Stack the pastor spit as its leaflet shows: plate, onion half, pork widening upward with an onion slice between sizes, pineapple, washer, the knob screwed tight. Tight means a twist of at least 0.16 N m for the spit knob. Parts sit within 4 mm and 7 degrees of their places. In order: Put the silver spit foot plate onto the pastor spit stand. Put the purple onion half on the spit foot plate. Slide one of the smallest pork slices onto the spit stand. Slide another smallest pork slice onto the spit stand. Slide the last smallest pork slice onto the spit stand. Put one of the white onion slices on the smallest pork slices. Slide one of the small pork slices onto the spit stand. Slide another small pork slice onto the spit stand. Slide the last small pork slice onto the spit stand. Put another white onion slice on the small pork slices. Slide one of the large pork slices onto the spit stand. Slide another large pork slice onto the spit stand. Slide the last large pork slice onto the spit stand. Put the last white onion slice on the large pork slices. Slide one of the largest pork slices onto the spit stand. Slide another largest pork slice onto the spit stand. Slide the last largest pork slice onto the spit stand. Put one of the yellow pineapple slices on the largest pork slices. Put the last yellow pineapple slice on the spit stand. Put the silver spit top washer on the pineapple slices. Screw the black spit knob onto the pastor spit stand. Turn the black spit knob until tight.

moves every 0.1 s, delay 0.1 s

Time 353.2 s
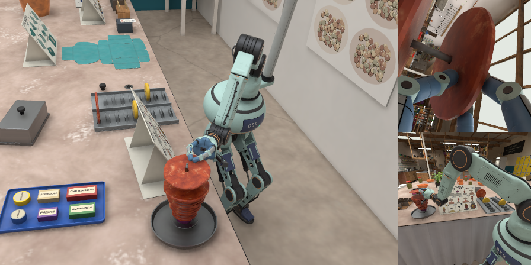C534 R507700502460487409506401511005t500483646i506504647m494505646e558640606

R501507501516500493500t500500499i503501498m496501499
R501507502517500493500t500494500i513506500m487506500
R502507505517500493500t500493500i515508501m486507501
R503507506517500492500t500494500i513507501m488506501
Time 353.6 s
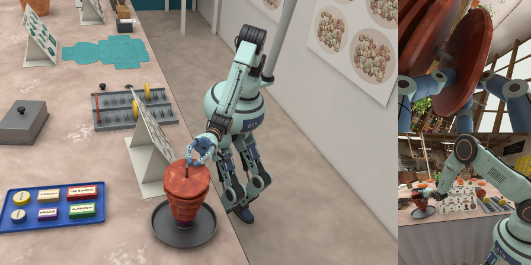C534 R507703502459511409497401490018t500479647i512507646m487507645e559633610

R503506507517500492500t500496500m494504501
R504503510517501493500i502501500
R506501516513501495500t500501499
R509499521509500496500
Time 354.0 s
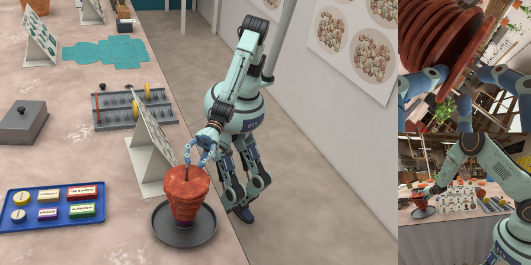C534 R509706506461536415486407467036t500472647i521512646m479512647e562626616

R510499523505500498500t500503499
R507498525503501499500t500502500
R493491528505504497500
R477482532509507495500
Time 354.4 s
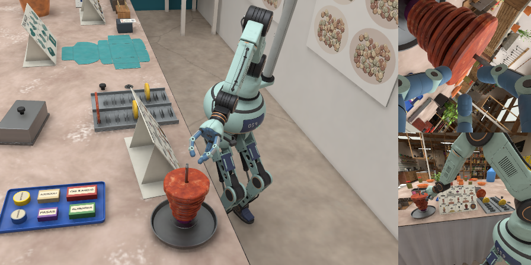C534 R513705517462544419482410460033t500475646i521512646m479512647e565619623

R468474537511509495500
R463469541511511494500
R462470542510511495500
R461473540509511496500
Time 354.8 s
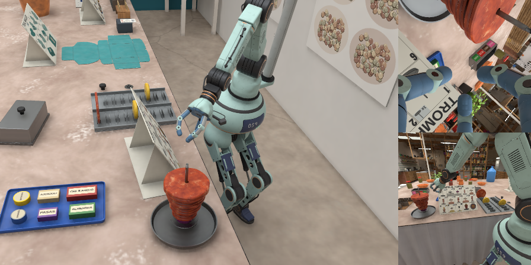C534 R499694535456558432468419451033t500475646i521512646m479513647e565610636

R459476540509510496500
R456478541509510496500
R455482540509510496500
R454487538509509497500
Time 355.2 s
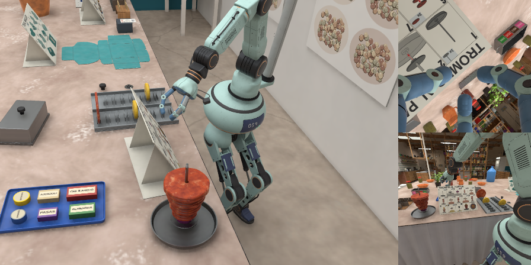C534 R482684553451569447456428447033t500475646i521512646m479513647e565605645

R453490537509509497500
R452493536509509497500
R450496536509508497500
R451498534508507496500
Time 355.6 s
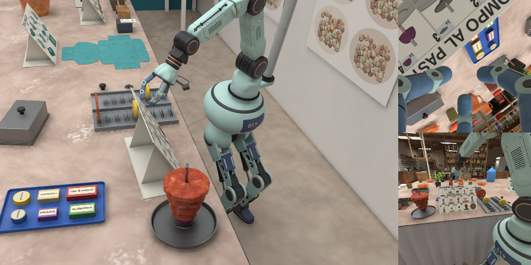C534 R462681570449578463445438444033t500475646i521512646m479513647e558605647

R451500533508507496500
R450502533508507496500
R450505534508507495500
R452507534507506495500
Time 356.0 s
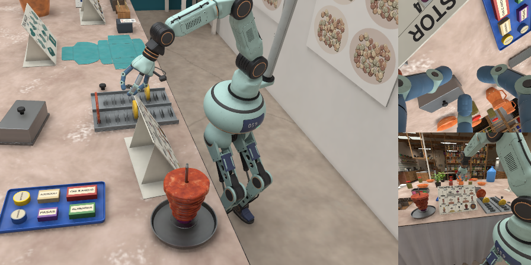C534 R438682588453586479434451443033t500475646i521512646m479513647e540612645

R453510535507506495500
R454513537507506494500
R456516539506505493500
R460518539505505492500
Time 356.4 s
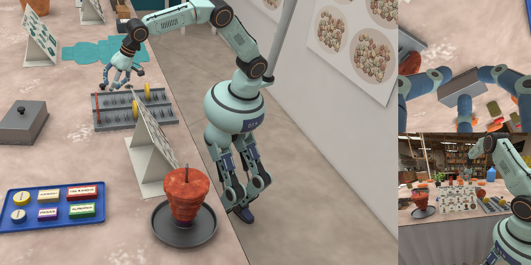C534 R418687605461592491425463445033t500475646i521512646m479513647e521623646

R464522541504506492500
R467526543503507491500
R471529544502507491500
R473532545501508492500
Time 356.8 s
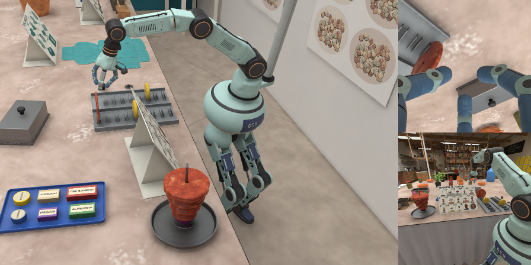C534 R406696622473596498417475450033t500475646i521512646m479513647e508634650

R476533544499509493500
R478533543497510494500
R480531539496510496500
R482527534496509498500
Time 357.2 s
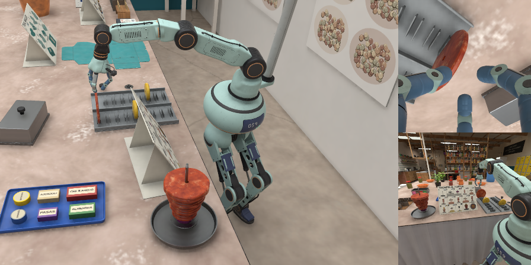C534 R396711641483599499409484463033t500475646i521512646m479513647e493651659

R486519525497507500500
R490512516497505500500
R495505508
R498502503
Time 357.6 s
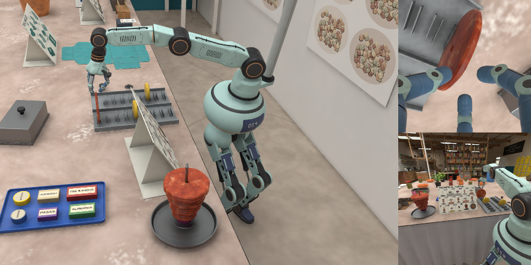C534 R391719651484599495405483473033t500475646i521512646m479513647e487662667

hold
hold
R500508500500501501500
R500517500
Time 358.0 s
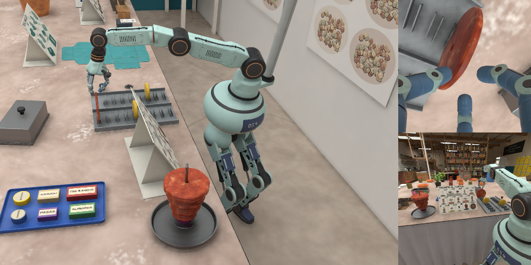C534 R391719651483599495405483473033t500475646i521512646m479513647e487662667

R500521499
R499522499
R499519500
R499513500
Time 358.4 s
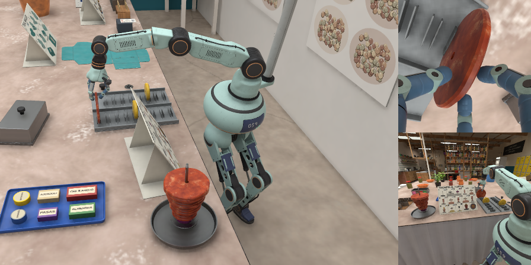C534 R390729651483598495405482473033t500475646i521512646m479513647e487662666

R500507500
hold
hold
R500500500
Rt500504500i496498500m504497500
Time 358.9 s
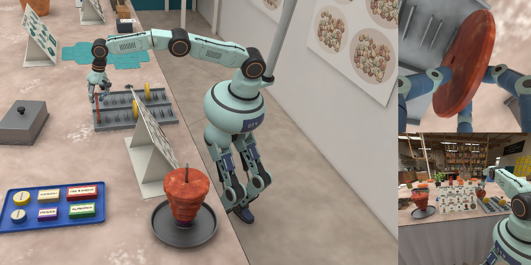C534 R390731651483598495405482473033t500475646i521512646m479513647e487662666

hold
Rt500504500i496498500m505497500
Rt500504500i496497500m505497500
Rt500504500i496497500m505497500
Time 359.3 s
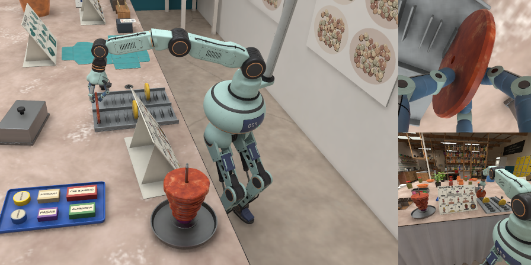C534 R390731651483598495405482473023t500480646i517510647m484509647e487662666

Rt500504500i496497500m505497500
Rt500504500i495498500m505497500
Rt500499500i495497500m505497499
Ri495497500m506496499
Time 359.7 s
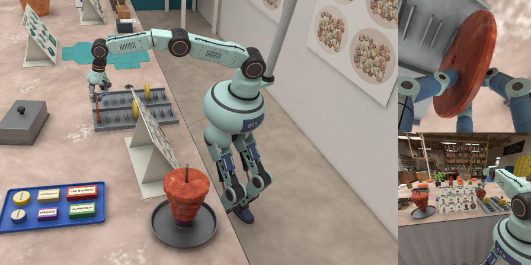C534 R390731651483598495405482473015t500483647i513508647m488508648e487662666

Ri495496499m506496499
Ri495496499m505497499
Ri495497499m505497499
Ri498499499m502498499
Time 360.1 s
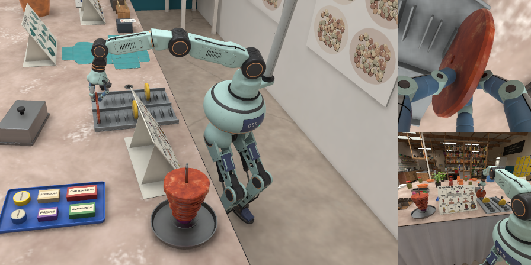C534 R390731651483598495405482473009t500480647i508505647m493505647e487662666

Rt500505498i495497496m505496496
Rt500508497i491495494m509494494
Rt500510496i489494493m511493493
R500498500
R501488500i490494494
R501476499
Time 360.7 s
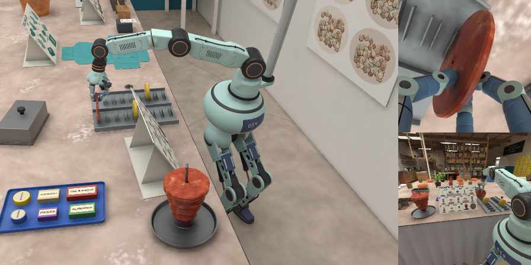C534 R390729651483598495405482473005t500482646i506504646m494504646e487661666

R503463493500499500500
R506457485500498501500
R512459471500497503500
R518464458499496505500
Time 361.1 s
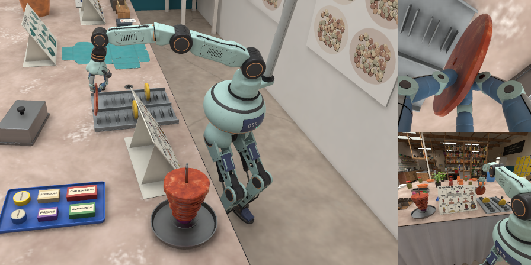C534 R392715647482598495406481472005t500482646i506503646m494503646e489658665

R520467451498496508500
R520470451497496510500
R522471450495496512500
R524474452494497513500
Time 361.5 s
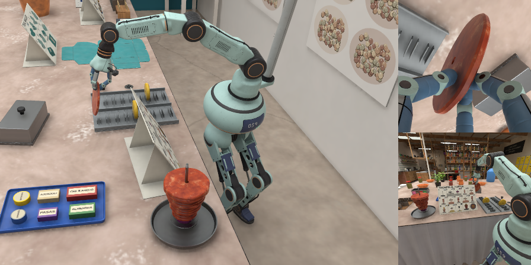C534 R401699622467594489413465466005t500482646i506503646m494503646e505635653

R527476452493497514500
R529478452492497514500
R532480452491497514500
R535484454491497514500
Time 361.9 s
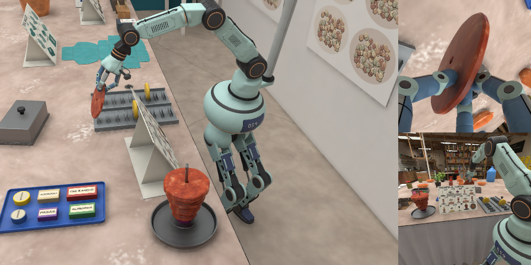C534 R411690602450584479422446468005t500482646i506504646m494503646e519623648

R537486456490496514500
R539487456489496513500
R540489457489496513500
R542490457489495513500
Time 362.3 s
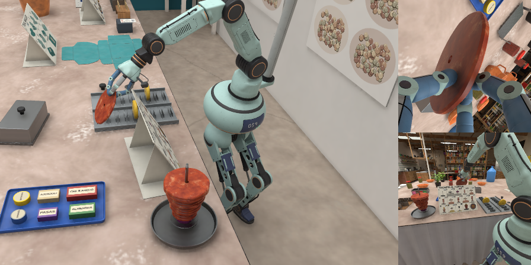C534 R429684579434565462440425475005t500482646i506504646m494503646e540612644

R543490457488494513500
R543491458488493513500
R543491459489493512500
R543491458489493511500
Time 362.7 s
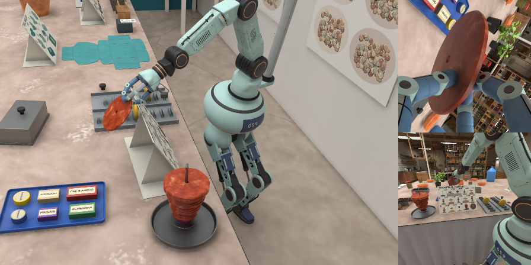C534 R445680563428547448455412482005t500482646i506504646m494504646e549610643

R541494460488492511500
R541495461488491511500
R541497462489490511500
R541499462490490510500
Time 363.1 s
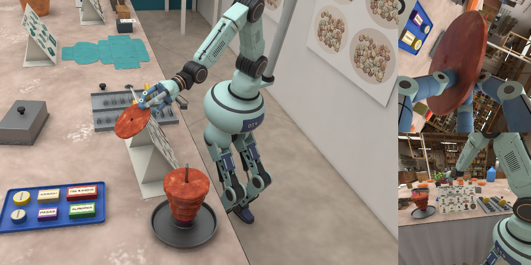C534 R463677545429525434472404493005t500483646i506504646m494504646e556610638

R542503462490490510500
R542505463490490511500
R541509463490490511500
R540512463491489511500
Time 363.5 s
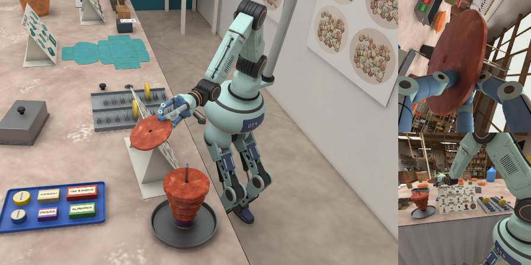C534 R484678525439502421489401506005t500483646i506504646m494504646e558617626

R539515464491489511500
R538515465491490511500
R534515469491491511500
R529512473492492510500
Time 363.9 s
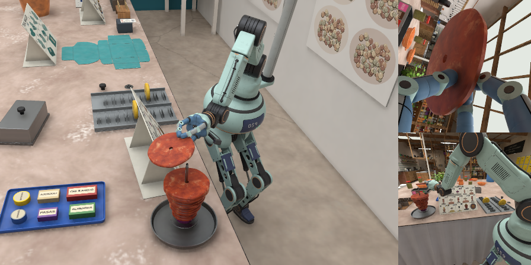C534 R500684509452483414504402518005t500483646i506504646m494504646e558630613

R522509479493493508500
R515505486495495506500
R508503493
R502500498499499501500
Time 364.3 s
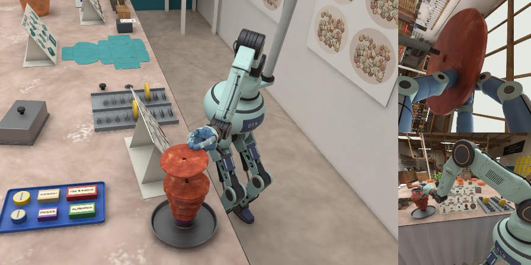C534 R507687502460473412511404525005t500483646i506504646m494504646e558637608

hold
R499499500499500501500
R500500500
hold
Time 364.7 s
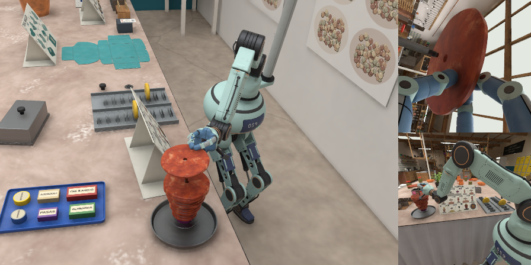C534 R507687502461472412512404525005t500483646i506504646m494504646e558638607

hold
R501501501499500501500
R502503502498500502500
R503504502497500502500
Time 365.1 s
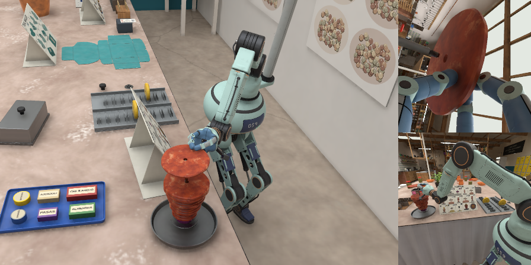C534 R508688503461471413513404526005t500483646i506504646m494504646e558639607

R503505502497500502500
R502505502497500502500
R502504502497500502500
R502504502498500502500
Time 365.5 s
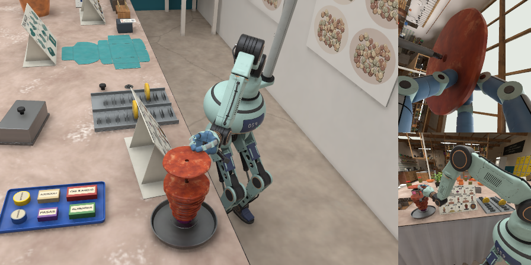C534 R509689503462467414515406530005t500483646i506504646m494504646e558641605

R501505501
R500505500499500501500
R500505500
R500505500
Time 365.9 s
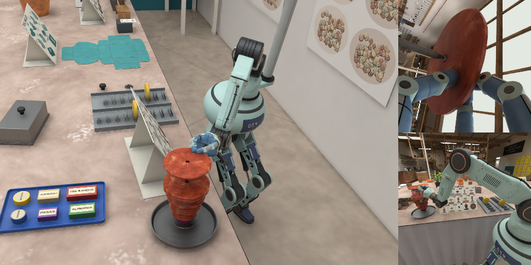C534 R509692504462465414517406531005t500483646i506504646m494504646e557644604

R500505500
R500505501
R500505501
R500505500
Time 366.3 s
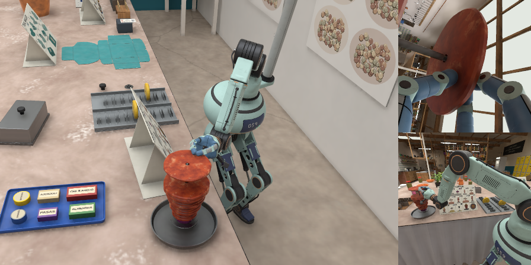C534 R509694504462465414517406531005t500483646i506504646m494504646e557646603

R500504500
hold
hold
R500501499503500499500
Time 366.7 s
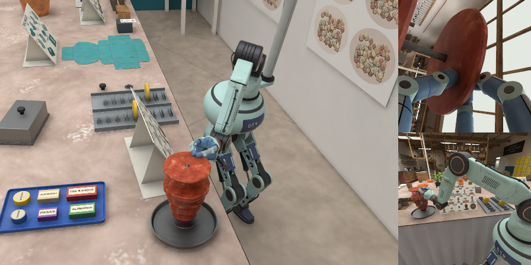C534 R509696504462465414517406531005t500483646i506504646m494504646e557647602

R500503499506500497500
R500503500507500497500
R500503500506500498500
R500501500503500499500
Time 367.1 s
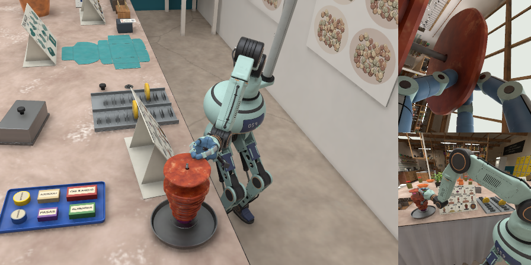C534 R509697503461474412513403523005t500483646i506505646m494504646e557644604

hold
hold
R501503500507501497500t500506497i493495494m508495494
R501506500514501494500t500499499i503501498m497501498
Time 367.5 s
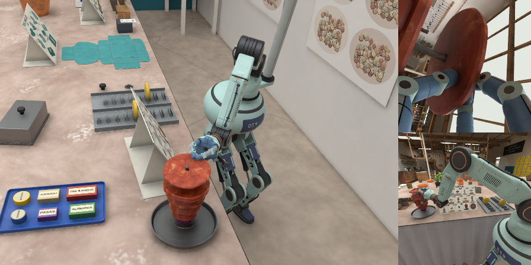C534 R509698503461478411512403519005t500483646i506504646m494504646e558642604

R502505501516500493500t500492500i514507500m486507500
R502506503517500493500t500490501i518509501m482509501
R502504505518501492500t500492501i515508502m484508502
R502503506517501492500t500495501m492505501
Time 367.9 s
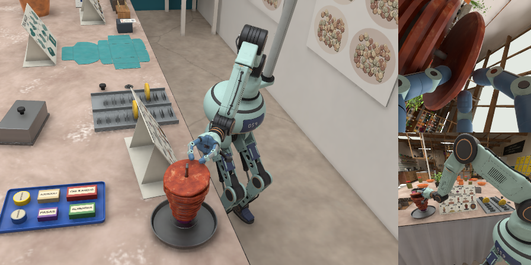C534 R510701504459504409501400495032t500473647i519511646m481511646e560633610

R503502507517500493500t500498500m497502500
R504501509517500493500
R506499515517501493500t500502499
R508499520515501494500t500503499
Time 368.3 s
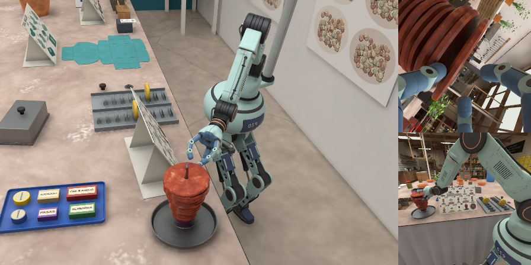C534 R512703508460531414490405471042t500468647i524514647m476514647e563624617

R510499524509500496500
R508500525504500498500t500502500
R499502530505502499500
R489505537508503500500
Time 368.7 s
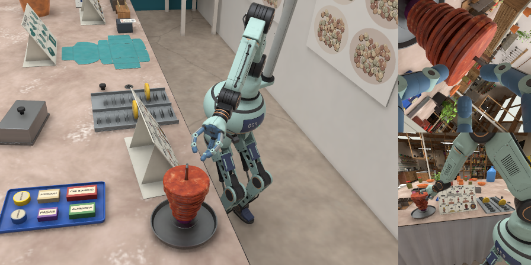C534 R515703519462543418485410459040t500472646i524514647m476514647e567617625

R483507546511504500500
R480508550513505499500
R479508553513506499500
R479507554513507498500
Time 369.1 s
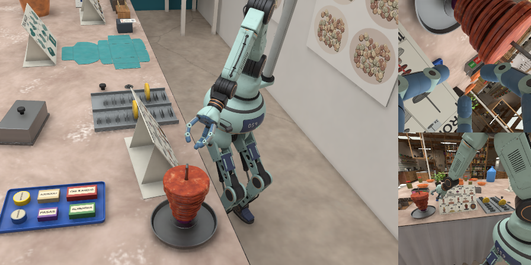C534 R508707540457556429481418446040t500472647i524514647m476514647e567610635

R479507555513507498500
R479507555513507498500
R479507555512507497500
R479507556512508496500
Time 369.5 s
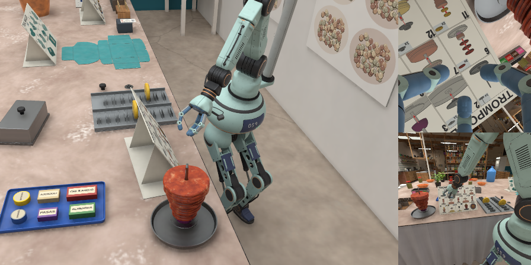C534 R500710564453569445472430434040t500472647i524514647m476514647e568605644

R478508556512508496500
R477508558512509495500
R476508558511510494500
R477508557511510494500
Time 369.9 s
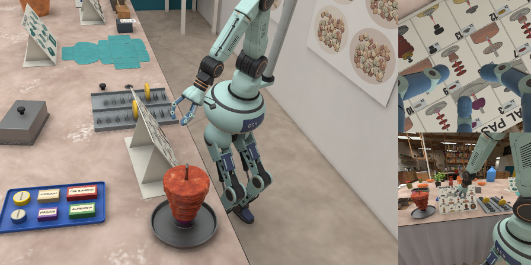C534 R491714592454582466457446428040t500472647i524514647m476514647e567602653

R477509557510510493500
R476509557509511493500
R476509556509511493500
R477509555509512492500
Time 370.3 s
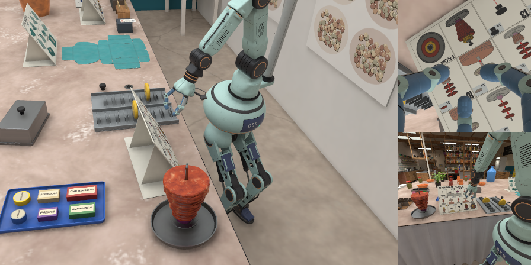C534 R483718614459589481443459429040t500472647i524514647m476514647e564601655

R476509554508512491500
R476509554507512491500
R475510555506513491500
R475510554505512491500
